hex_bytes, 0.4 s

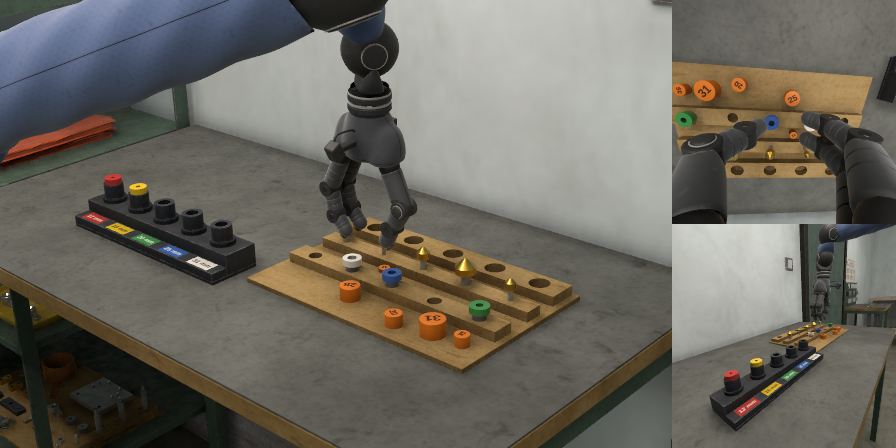R 20 632 1460, -3 100 6, -72 -7 70, 43, tips 0 -34 177, 15 32 178, -15 32 178. Camera 751, -2 39 92, 100 4 0

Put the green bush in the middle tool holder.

7743677BD802821814B6C800800800800800800800800800
